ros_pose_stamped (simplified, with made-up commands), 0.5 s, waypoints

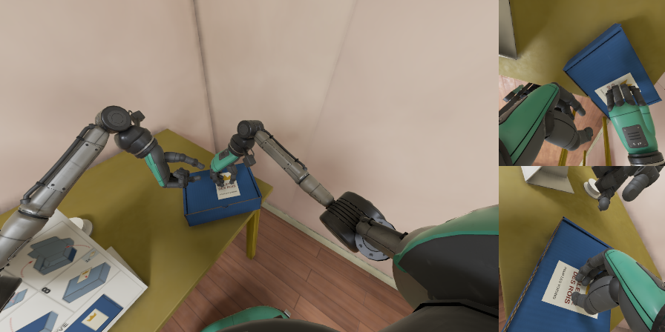R 520 -85 99, -1 -11 -99, 19 98 -11, 18, tips 15 30 125, 21 64 125, 4 63 125, -12 64 122, -28 65 109. L 479 -2 217, -9 -91 -40, 17 -41 90, 12, tips 15 -28 124, 15 -66 125, 6 -44 74, -10 -41 66, -22 -39 60. Base. Head -18 42. Camera 106 -26 591, 67 -23 -71, -31 -95 2
right_pose: {position: {x: 0.5199, y: -0.0848, z: 0.0988}, orientation: {x: -0.096, y: -0.994, z: 0.053, w: 0.002}}
right_gripper: {position: 0.0178}
right_thumb: {thumb_x: 0.0146, thumb_y: 0.0304, thumb_z: 0.1246}
right_index: {index_x: 0.0211, index_y: 0.0636, index_z: 0.1252}
right_middle: {middle_x: 0.0043, middle_y: 0.0627, middle_z: 0.1252}
right_ring: {ring_x: -0.0124, ring_y: 0.0640, ring_z: 0.1217}
right_little: {little_x: -0.0280, little_y: 0.0655, little_z: 0.1091}
left_pose: {position: {x: 0.4787, y: -0.0021, z: 0.2172}, orientation: {x: 0.835, y: 0.044, z: -0.085, w: 0.543}}
left_gripper: {position: 0.0119}
left_thumb: {thumb_x: 0.0149, thumb_y: -0.0277, thumb_z: 0.1242}
left_index: {index_x: 0.0152, index_y: -0.0657, index_z: 0.1251}
left_middle: {middle_x: 0.0065, middle_y: -0.0436, middle_z: 0.0738}
left_ring: {ring_x: -0.0099, ring_y: -0.0405, ring_z: 0.0658}
left_little: {little_x: -0.0215, little_y: -0.0387, little_z: 0.0598}
base: {forward: 0.0000, left: 0.0000, turn_left: 0.000}
head: {pan: -0.313, tilt: 0.727}

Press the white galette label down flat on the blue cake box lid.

right_pose: {position: {x: 0.5403, y: -0.1004, z: 0.0880}, orientation: {x: -0.096, y: -0.994, z: 0.053, w: 0.002}}
right_gripper: {position: 0.0174}
right_thumb: {thumb_x: 0.0148, thumb_y: 0.0302, thumb_z: 0.1245}
right_index: {index_x: 0.0212, index_y: 0.0631, index_z: 0.1258}
right_middle: {middle_x: 0.0044, middle_y: 0.0629, middle_z: 0.1253}
right_ring: {ring_x: -0.0124, ring_y: 0.0641, ring_z: 0.1217}
right_little: {little_x: -0.0280, little_y: 0.0662, little_z: 0.1091}
left_pose: {position: {x: 0.4789, y: -0.0018, z: 0.2170}, orientation: {x: 0.835, y: 0.044, z: -0.085, w: 0.543}}
left_gripper: {position: 0.0125}
left_thumb: {thumb_x: 0.0149, thumb_y: -0.0276, thumb_z: 0.1242}
left_index: {index_x: 0.0151, index_y: -0.0655, index_z: 0.1251}
left_middle: {middle_x: 0.0064, middle_y: -0.0438, middle_z: 0.0736}
left_ring: {ring_x: -0.0099, ring_y: -0.0406, ring_z: 0.0650}
left_little: {little_x: -0.0213, little_y: -0.0386, little_z: 0.0598}
base: {forward: -0.0001, left: 0.0002, turn_left: 0.000}
